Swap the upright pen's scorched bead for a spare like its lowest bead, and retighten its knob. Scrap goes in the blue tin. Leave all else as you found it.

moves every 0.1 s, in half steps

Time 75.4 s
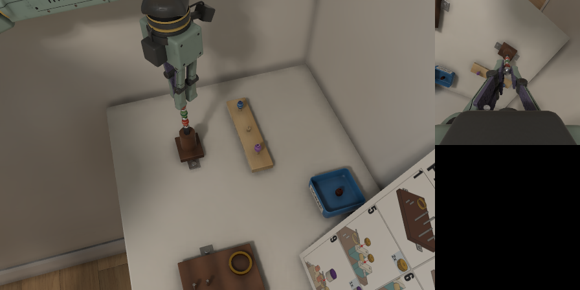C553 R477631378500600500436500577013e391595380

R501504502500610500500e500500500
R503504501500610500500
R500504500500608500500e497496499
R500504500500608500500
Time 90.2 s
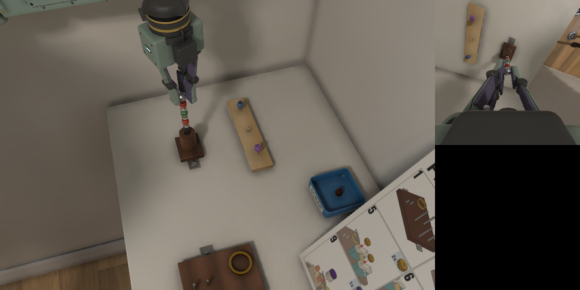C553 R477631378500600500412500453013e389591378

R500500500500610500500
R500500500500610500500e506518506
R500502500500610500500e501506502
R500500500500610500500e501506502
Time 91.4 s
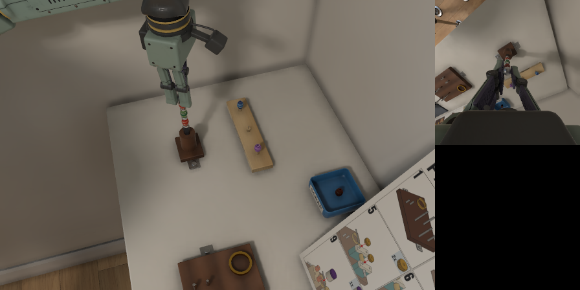C553 R477631378500600500541500591013e391595380

R500500500500614500500
R500500500500612500500e497498499
R500502500500612500500e500500500
R500500500500612500500e499496498
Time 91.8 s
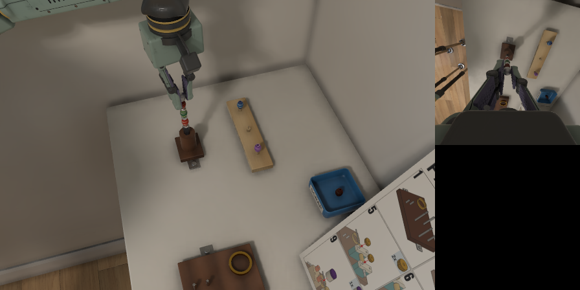C553 R477631378500600500595500532013e390595380

R500500500500614500500e500498500
R500500500500612500500e501504502
R500500500500614500500e500500500
R502500499500612500500e503504501
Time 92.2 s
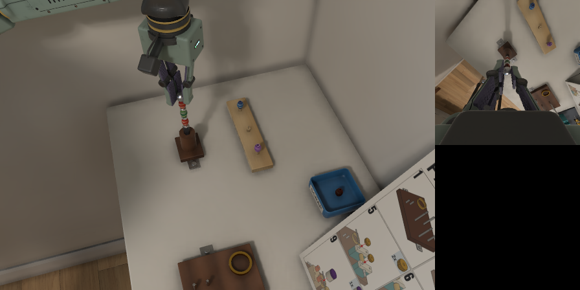C553 R477631378500600500587500451013e390595380

R500500500500610500500e499494498
R500500500500610500500e500498500
R500500500500596500500
R500502500500574500500
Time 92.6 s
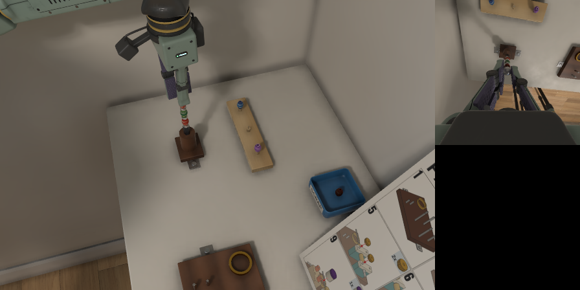C553 R477631378500600500531500405013e391596380

R500502500500544500500
hold
hold
R500500500500500500510
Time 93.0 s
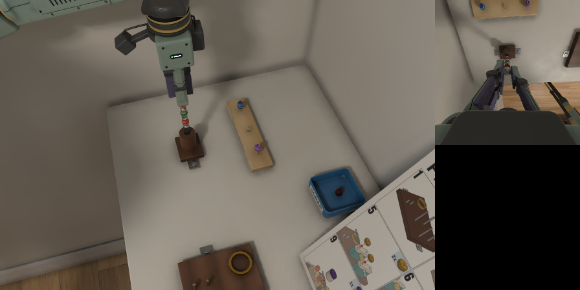C553 R477631378500600500519500402013e391598381

R500500500500500500509
hold
hold
R500500500500492500500
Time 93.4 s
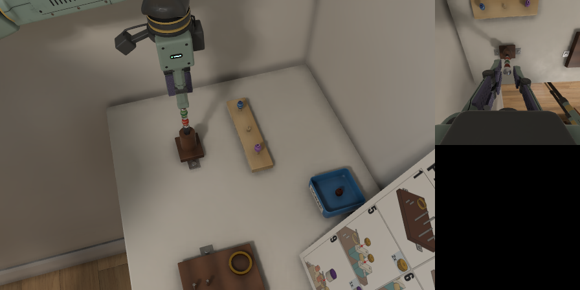C553 R477632378500600500519500402023e391598381

R500500500500454500500
R500500500500412500500
R500500500500392500500
R500500500500388500500e490462485
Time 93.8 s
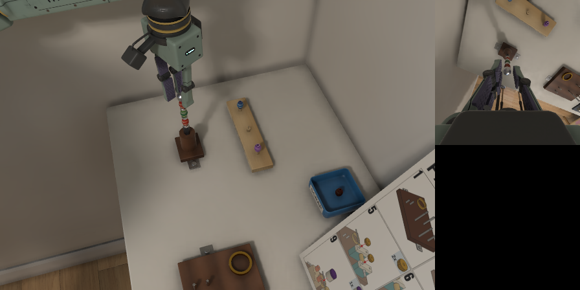C553 R477632378500600500573500432022e390593379

R500500500500386500500
R500498500500388500500
R500500500499388498500e496486493
R500500500500386500500e495492496
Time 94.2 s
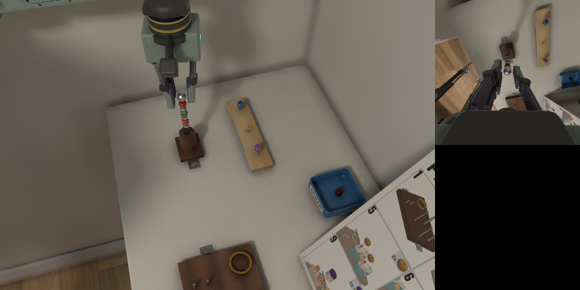C553 R477632378500600500600500509022e389587376

R500500500500388500500e497498499
R500498500500388500500e499496498
R500500500500388500500e498502501
R500500500500388500500e500500500
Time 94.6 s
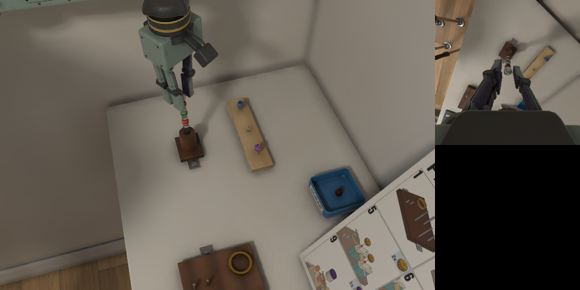C553 R477631378500600500560500580022e389586376

R502500499500388500500e500500500
R500500500500388500500e499498498
R500500500500390500500e500500500
R500500500500388500500e500500500
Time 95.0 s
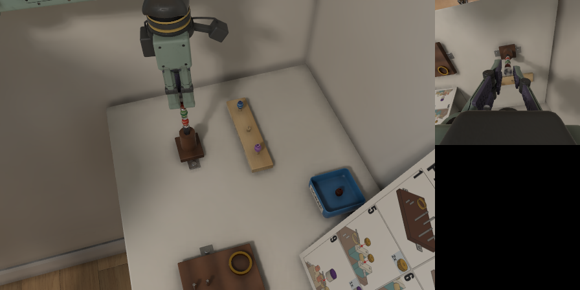C553 R477631378500600500481500598022e388586376

R500500500500388500500e501502502
R500500500500388500500e500500500
R500500500500388500500e501502502
R500500500500388500500e500500500
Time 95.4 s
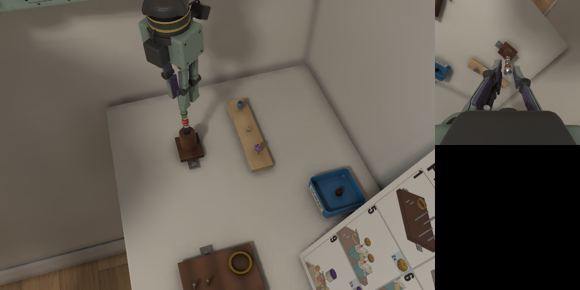C553 R477631378500600500415500552022e388586376

R500500500500390500500e500500500
R500500500500388500500e502498499
R500500500500388500500e501502502
R500500500500390500500e500500500
